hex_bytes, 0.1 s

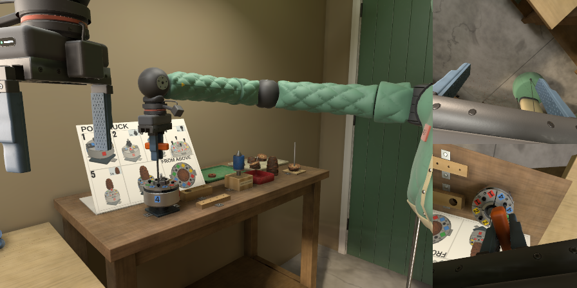R -175 165 841, 0 100 0, -33 0 -94, 15. L -169 55 326, 0 100 0, 30 0 95, 110. Base. Camera 350, 0 16 99, 100 1 0

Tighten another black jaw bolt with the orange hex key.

800806800804805572FF0800800800800800800000800800800
